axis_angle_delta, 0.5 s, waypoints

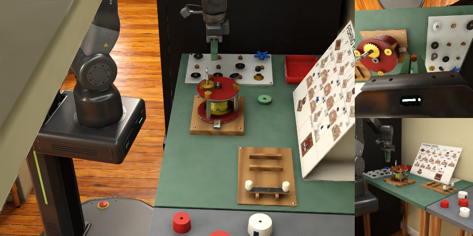R 388 189 144, 0 1 -100, -22 98 1, 15. Base. Camera 729 -1367 1041, -24 78 -58, 96 26 -4

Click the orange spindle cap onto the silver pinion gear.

position: 3.2 -10.7 0.2; rotation: -0.13 -0.08 -0.99 2.5; gripper: 0.0
base: 0.0 0.0 0.0
